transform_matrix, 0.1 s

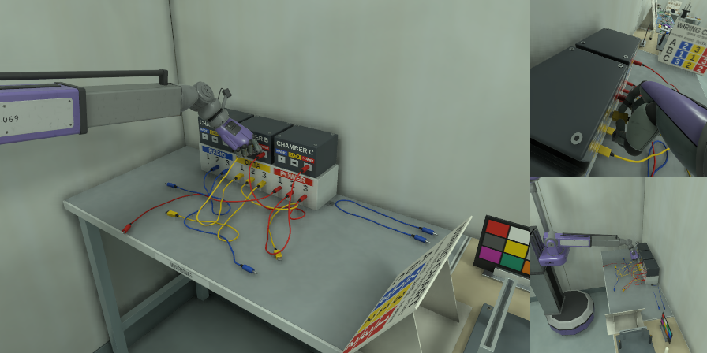R 872 30 891, 41 16 -90, 13 -98 -12, 0, tips 12 36 103, 19 60 104, 7 33 70, -8 29 64, -17 31 57. Base. Camera 71 -849 1423, 62 63 -46, 70 -71 -2
matrix: 0.902 0.130 0.411 0.872 0.069 -0.985 0.160 0.030 0.425 -0.117 -0.897 0.891; gripper: 0.000; thumb: 0.012 0.036 0.103; index: 0.019 0.060 0.104; middle: 0.007 0.033 0.070; ring: -0.008 0.029 0.064; little: -0.017 0.031 0.057
base: 0.000 0.000 0.000

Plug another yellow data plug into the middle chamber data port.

matrix: 0.896 0.140 0.422 0.872 0.082 -0.985 0.153 0.030 0.437 -0.102 -0.894 0.891; thumb: 0.013 0.038 0.102; index: 0.019 0.059 0.103; middle: 0.007 0.032 0.071; ring: -0.009 0.030 0.063; little: -0.016 0.031 0.057
